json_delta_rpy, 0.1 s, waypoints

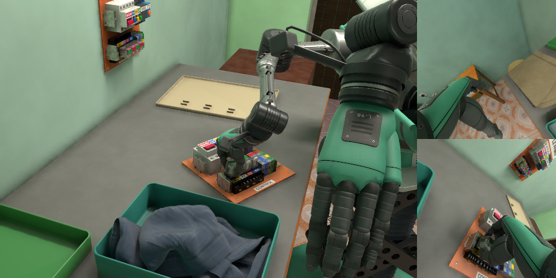R 490 80 60, -11 -10 -99, 56 -83 2, 13, tips 14 27 125, 16 64 126, 7 45 63, -11 43 56, -22 42 51. L 470 577 326, -1 1 -100, -42 -91 -1, 96, tips 15 12 123, 21 -106 124, 4 -106 125, -13 -107 122, -28 -104 102. Base. Camera 641 903 628, -9 -86 -50, -100 8 4

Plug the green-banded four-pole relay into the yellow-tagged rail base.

{"right": {"position": {"x": 0.0, "y": 0.1, "z": -5.8}, "rotation": {"roll": -0.1, "pitch": 0.2, "yaw": 0.1}, "grip": 0.00, "thumb": {"thumb_x": 0.5, "thumb_y": 11.3, "thumb_z": -2.4}, "index": {"index_x": 1.0, "index_y": -12.7, "index_z": -4.0}, "middle": {"middle_x": -0.1, "middle_y": 0.3, "middle_z": 0.4}, "ring": {"ring_x": 0.7, "ring_y": 0.2, "ring_z": 0.6}, "little": {"little_x": 0.7, "little_y": -0.9, "little_z": 0.0}}, "left": {"position": {"x": -0.1, "y": -0.5, "z": 0.6}}}
